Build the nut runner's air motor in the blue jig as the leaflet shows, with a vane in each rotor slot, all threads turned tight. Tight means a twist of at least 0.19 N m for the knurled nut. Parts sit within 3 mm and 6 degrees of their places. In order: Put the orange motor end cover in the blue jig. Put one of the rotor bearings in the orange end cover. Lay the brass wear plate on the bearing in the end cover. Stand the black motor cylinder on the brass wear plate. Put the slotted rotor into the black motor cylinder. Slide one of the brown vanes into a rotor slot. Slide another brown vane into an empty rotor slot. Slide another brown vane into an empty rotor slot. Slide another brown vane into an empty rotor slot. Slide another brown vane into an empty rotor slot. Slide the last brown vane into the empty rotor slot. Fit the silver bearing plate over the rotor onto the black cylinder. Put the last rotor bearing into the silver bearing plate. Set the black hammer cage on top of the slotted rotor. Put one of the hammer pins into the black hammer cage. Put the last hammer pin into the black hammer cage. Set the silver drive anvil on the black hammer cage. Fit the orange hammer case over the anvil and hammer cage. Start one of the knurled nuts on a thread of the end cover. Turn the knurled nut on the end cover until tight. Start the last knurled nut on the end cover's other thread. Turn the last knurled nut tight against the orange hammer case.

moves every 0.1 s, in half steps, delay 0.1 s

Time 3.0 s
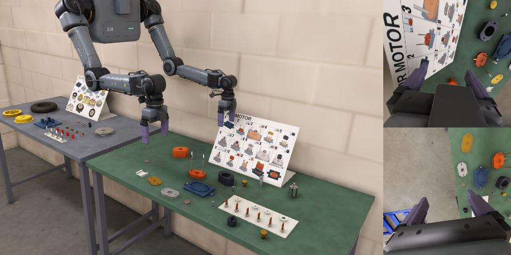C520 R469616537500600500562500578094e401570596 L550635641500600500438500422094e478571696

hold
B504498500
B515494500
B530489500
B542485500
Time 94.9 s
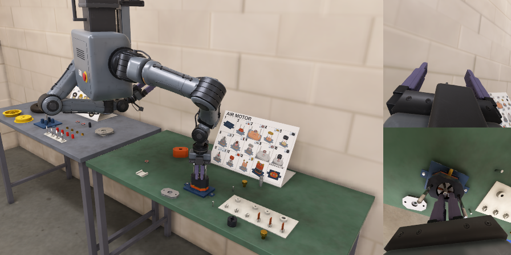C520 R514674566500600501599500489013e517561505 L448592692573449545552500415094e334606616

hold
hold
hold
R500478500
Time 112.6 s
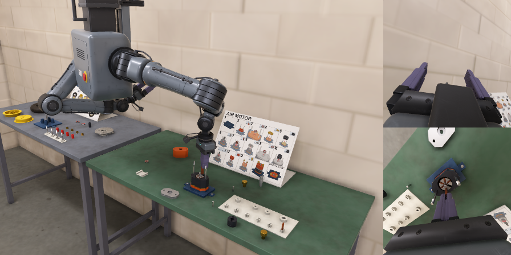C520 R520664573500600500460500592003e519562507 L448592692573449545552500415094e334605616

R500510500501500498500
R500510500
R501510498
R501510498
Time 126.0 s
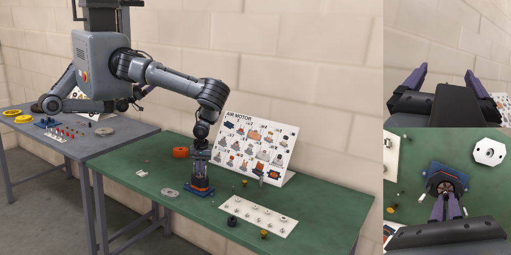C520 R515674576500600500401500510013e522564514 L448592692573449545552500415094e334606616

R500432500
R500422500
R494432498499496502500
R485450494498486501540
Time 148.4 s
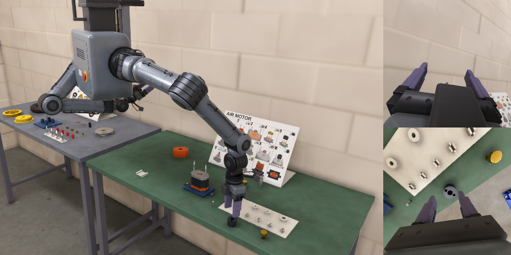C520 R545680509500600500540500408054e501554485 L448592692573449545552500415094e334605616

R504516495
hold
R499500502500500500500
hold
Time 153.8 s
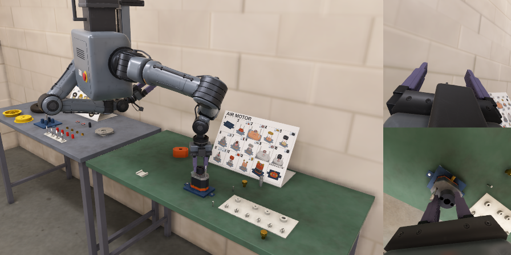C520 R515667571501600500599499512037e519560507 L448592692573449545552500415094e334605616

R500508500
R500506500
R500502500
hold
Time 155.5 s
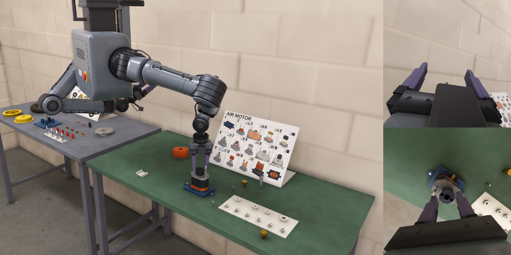C520 R515663571501600500599499512046e518559506 L448592692573449545552500415094e334605616

R509438474500506500500
R515460461499508502500
R519492445499512502500
R525520432500516500500
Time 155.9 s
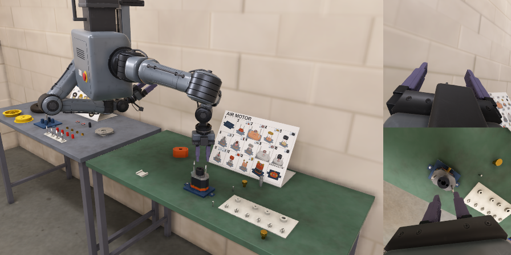C520 R518651564500600500600500507026e513554498 L448592692573449545552500415094e334605616

R525548424500516500500
R526568420500516500500
R527580426500516500500
R524584434500514500500
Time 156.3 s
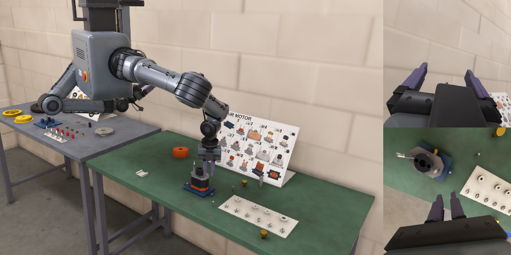C520 R524663547500600500600500494020e505554489 L448592692573449545552500415094e334605616

R521578448501512498500
R513568460501508498500
R508550477501504498500e513508512
R505530491
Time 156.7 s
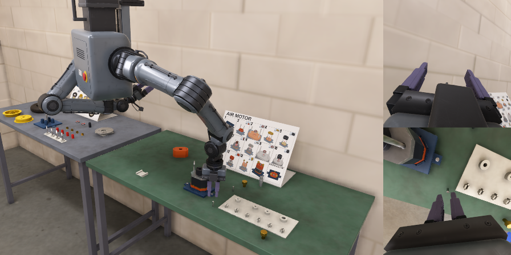C520 R528680537500600500599500486020e504557489 L448592692573449545552500415094e334605616

R504512499
R498504499500502500500
hold
hold
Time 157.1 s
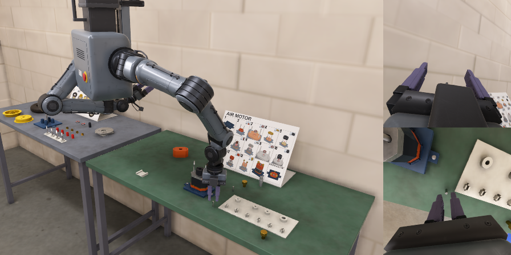C520 R528682536500600500599500485020e506558490 L448592692573449545552500415094e334606616

hold
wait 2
R500512500
R498524499499500502500
R498524499
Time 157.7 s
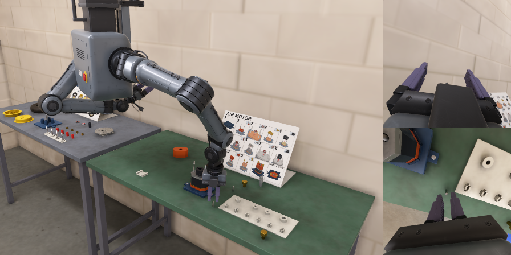C520 R528684536500600500599500485020e506558491 L448592692573449545552500415094e334606616

R500516500500498500480
R500510500
R500506500
hold
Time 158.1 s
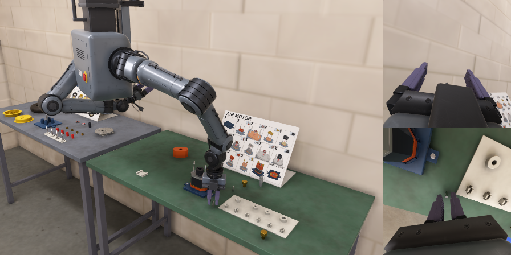C520 R528687536500600500599500486020e508560493 L448592692573449545552500415094e334606616

hold
hold
R500478500
R499452502
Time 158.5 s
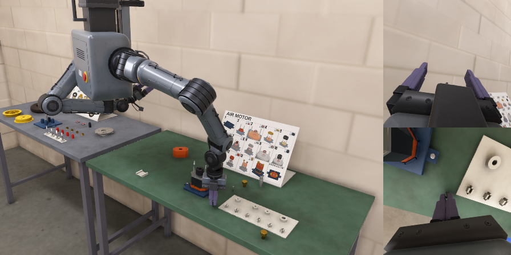C520 R528687536500600500599500486006e508560493 L448592692573449545552500415094e334606616

R498422506500498500500
R496400513500496500500
R491392526500490500500
R482392543499482502500
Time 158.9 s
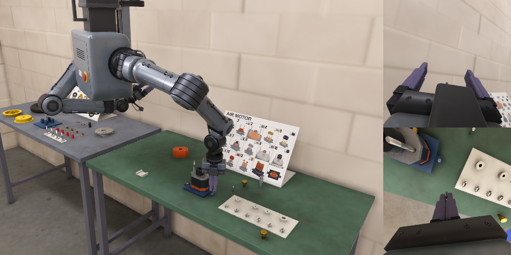C520 R527668539501600501599500489006e502555486 L448592692573449545552500415094e334606616

R474404563498472501500
R467424582498466501500
R460458599499460502500
R458490605499456502500e579502574
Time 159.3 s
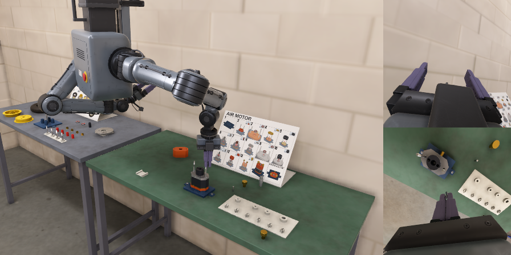C520 R521649554500600500599500511006e503552487 L448592692573449545552500415094e334606616

R463522589500462500500
R474542565500472500500
R482546536502484501500
R494534515
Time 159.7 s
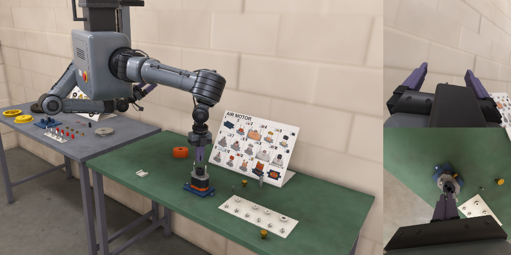C520 R513655571500600500593500536006e517555503 L448592692573449545552500415094e335605616

R499516502500500500500
R500504500
hold
hold
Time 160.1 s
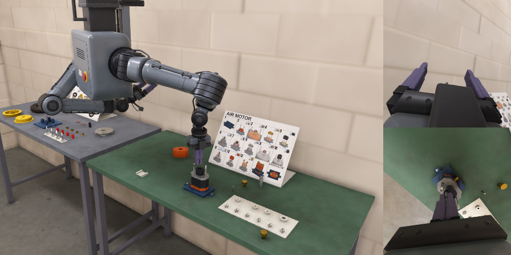C520 R513658571500600500593500537006e518557506 L448592692573449545552500415094e334605616

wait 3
R500502500
R502506501
R502510501
R500510500
R498510499
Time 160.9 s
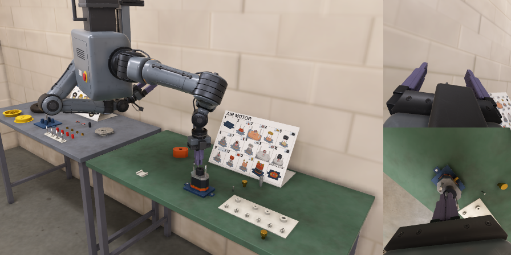C520 R513660572500600500593500536006e519557506 L448592692573449545552500415094e334605616

R500510500
R500510500
R500510500
R500510500
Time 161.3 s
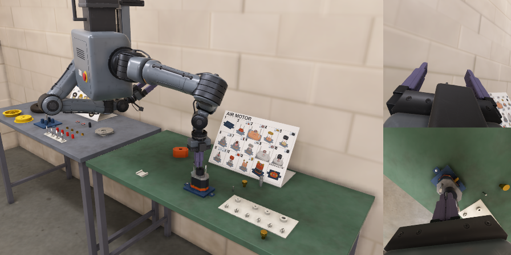C520 R513662572500600500593500537006e519558507 L448592692573449545552500415094e334605616

R500510500
R500510500
R500510500
R500508500
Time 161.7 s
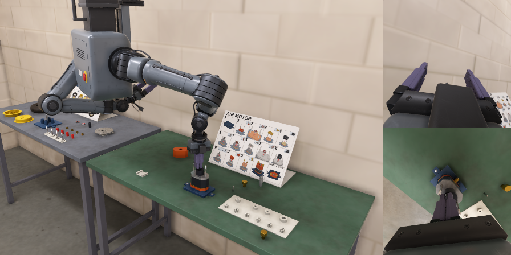C520 R513664572500600500593500536006e519559507 L448592692573449545552500415094e334605616

hold
hold
R500500500500500500510
R500498500500500500509
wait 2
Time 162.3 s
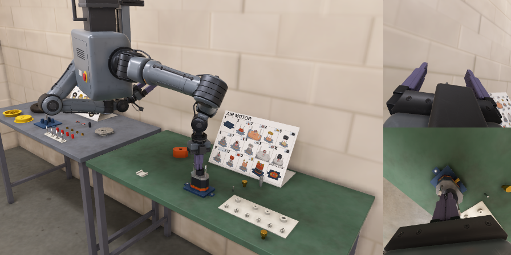C520 R513665572500600500593500537006e519560507 L448592692573449545552500415094e334605616

R500500500
hold
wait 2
R504478499500504500500
R511454499500510500506
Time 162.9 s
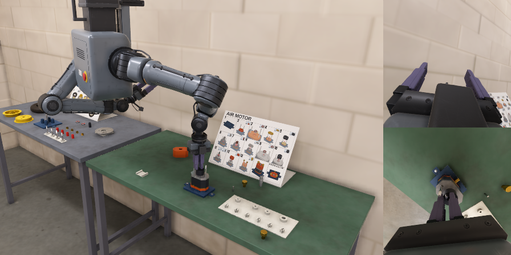C520 R513664571500600500593500536015e519559507 L448592692573449545552500415094e334605616

R535444495500532500500
R562444492500558500500
R582462489500576500500
R592488488500588500500
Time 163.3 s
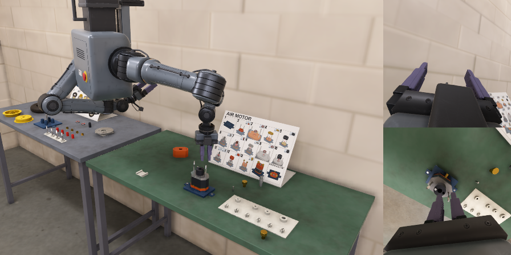C520 R523652571500600500600500505021e517555504 L448592692573449545552500415094e334605616

R596518489500594500500e511498513
R596544489500592500500
R584572490500578500500
R564594493501562498500
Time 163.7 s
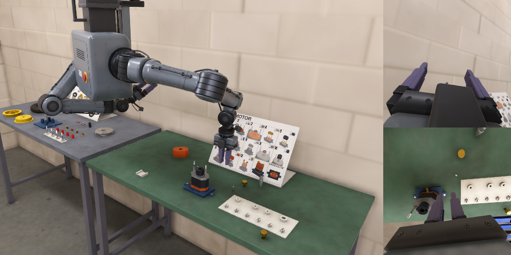C520 R544658569499600500580501440021e519555507 L448592692573449545552500415094e334606616

R541600495501540498500
R522592496501522498500
R509568498501510498500
R502542501
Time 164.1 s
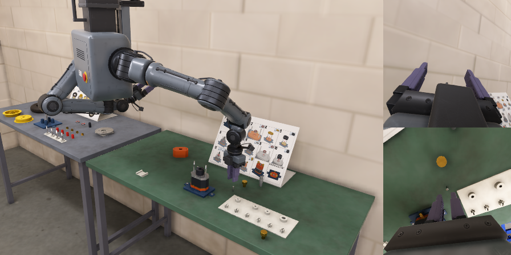C520 R552679568500600500560501420021e522564515 L448592692573449545552500415094e334606616

R500518500
R500504500
hold
hold
hold
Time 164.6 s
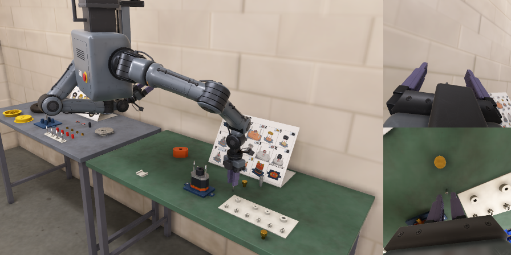C520 R552682568500600501560501420021e523567517 L448592692573449545552500415094e334606616

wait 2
R500514500498502499500
R500526500
R500526500
R500518500500500500480
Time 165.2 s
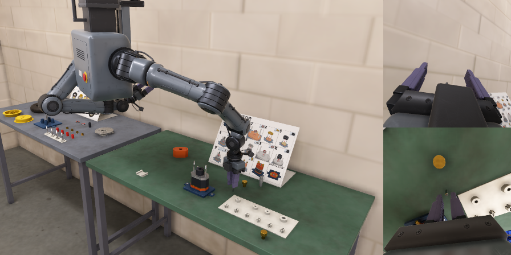C520 R552685568500600500559500419021e523569519 L448592692573449545552500415094e334606616

R501510498
R500506500
hold
hold
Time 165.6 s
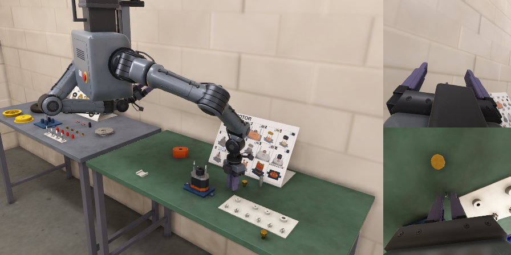C520 R552688568500600500559500419018e523570520 L448592692573449545552500415094e334606616

hold
hold
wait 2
R498476499500502500500
R494448500500506500500
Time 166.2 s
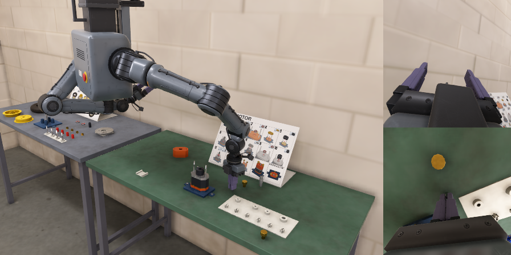C520 R552687568500600500559500419006e523570520 L448592692573449545552500415094e334606616

R484420500500520500500e495456467
R464400502499538502500e488454459
R445394505499556502500e480458451
R428398507499572502500
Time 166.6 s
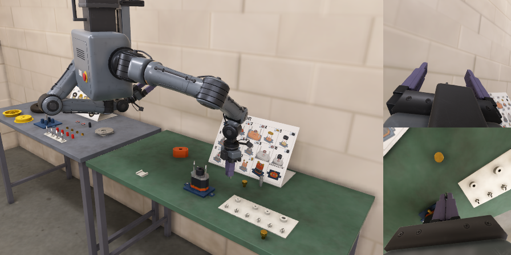C520 R548671568501600500546500411006e521562512 L448592692573449545552500415094e334606616

R417410508499584502500
R413426507499590502500
R415454508499588502500
R423482508499580502500
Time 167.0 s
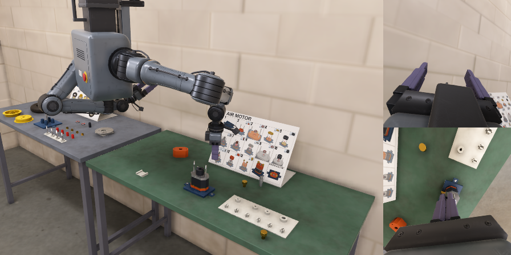C520 R529650569501600500478500402006e516556502 L448592692573449545552500415094e334606616

R440518506499562502500
R458544503499544502500
R475548501500524500500
R491538502500510500500
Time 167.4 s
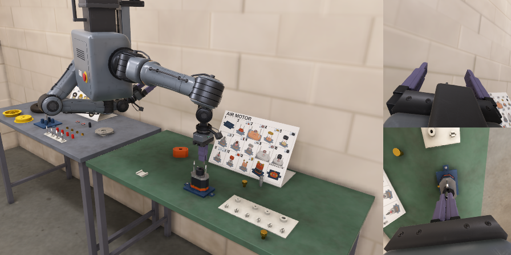C520 R517655570500600499440499420006e516559502 L448592692573449545552500415094e334606616

R498522499
R500506500
hold
hold
hold
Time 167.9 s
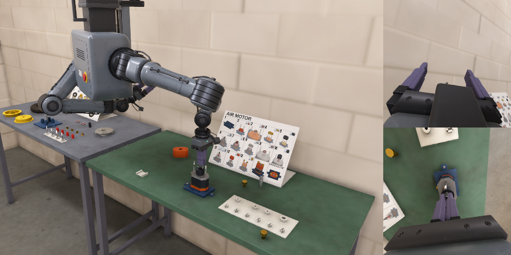C520 R516659570500600500438499421006e516561503 L448592692573449545552500415094e334606616

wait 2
R500502500
R500506500501500498500
R500510500
R500510500
R499508502
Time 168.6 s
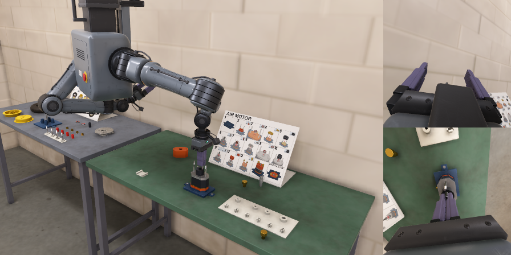C520 R516660570500600500438500421006e516561503 L448592692573449545552500415094e334606616

R500508500
R500510500e503496503
R500512500
R500510500
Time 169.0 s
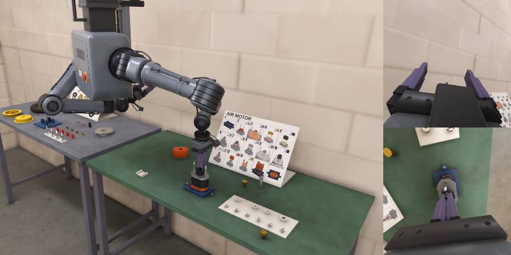C520 R516662570501600500438500421006e516561504 L448592692573449545552500415094e334606616

R500510500
R500510500
R500510500
R500508500
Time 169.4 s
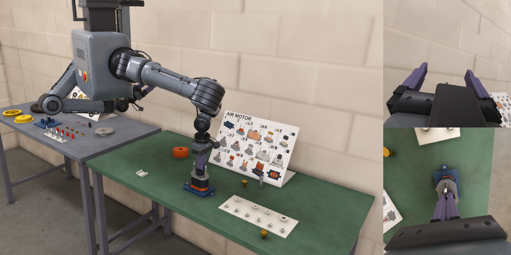C520 R516664570500600500438500421006e517562504 L448592692573449545552500415094e334605616

hold
hold
R500500500500500500510
R500498500500500500509
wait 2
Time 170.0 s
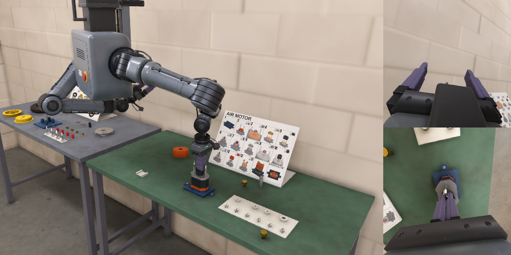C520 R516665570500600500438500421006e517562505 L448592692573449545552500415094e334605616

hold
hold
hold
hold
R502480501
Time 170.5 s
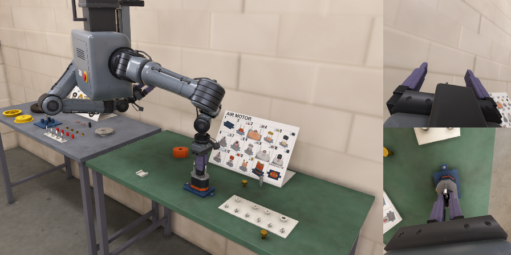C520 R516665570500600500438500421015e517562505 L448592692573449545552500415094e334605616

R506458500500498500514
R522442502500492500500
R542438505500484500500
R568452510500474500500
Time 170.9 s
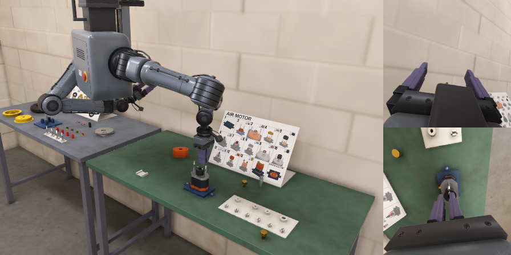C520 R520655570501600500442500419015e516559503 L448592692573449545552500415094e334605616

R592472513500466500500
R606494515500460500500
R612512515500458500500e529498545
R612526515500458500500
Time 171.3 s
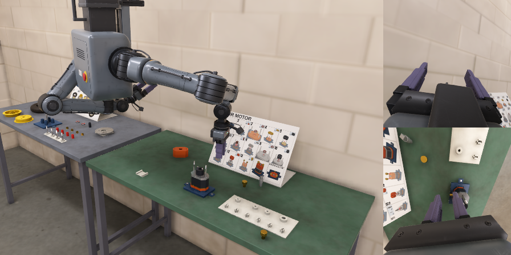C520 R540651574500600500466500406029e519557507 L448592692573449545552500415094e334605616

R612534515501460498500
R608542515499460498500
R604548514499460498500
R602556514500462500500
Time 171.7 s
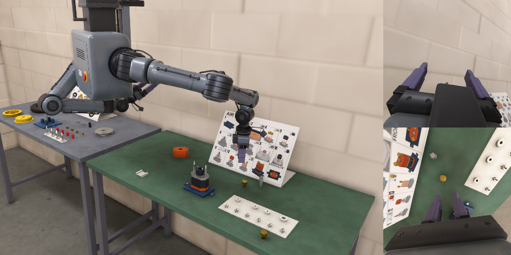C520 R565658578500600500496500400029e526559521 L448592692573449545552500415094e334605616

R598560513500464500500
R582560510501470498500
R564556507499476498500
R541544503499484498500
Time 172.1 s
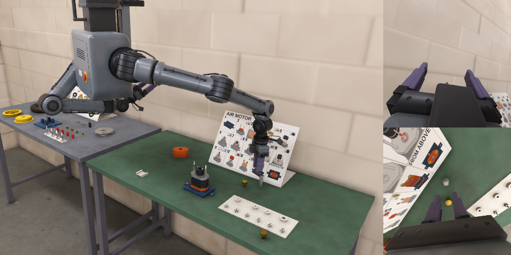C520 R584671581499600500521501402029e530566543 L448592692573449545553500415094e335605616

R520530503501492498500
R508516500
R502506499499500498500
hold
